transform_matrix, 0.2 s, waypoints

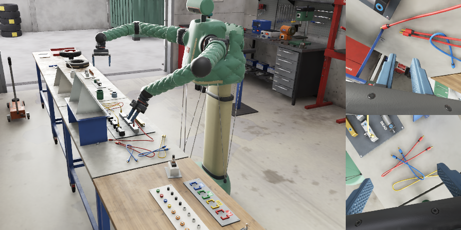R 740 -376 1190, 10 31 -95, 94 -33 0, 110. L 730 255 977, 61 8 -79, -32 94 -15, 26. Base. Camera 1395 2230 1866, -41 -83 -38, -90 43 2
right matrix: 0.316 0.943 0.104 0.740 0.892 -0.332 0.308 -0.376 0.325 -0.005 -0.946 1.190; gripper: 0.110
left matrix: -0.726 -0.315 0.611 0.730 -0.340 0.937 0.079 0.255 -0.597 -0.151 -0.788 0.977; gripper: 0.026
base: 0.000 0.000 0.000

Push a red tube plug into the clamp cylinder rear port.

right matrix: 0.316 0.943 0.103 0.741 0.892 -0.332 0.307 -0.376 0.324 -0.005 -0.946 1.190
left matrix: -0.748 -0.078 0.659 0.753 -0.168 0.983 -0.074 0.251 -0.642 -0.166 -0.748 0.933
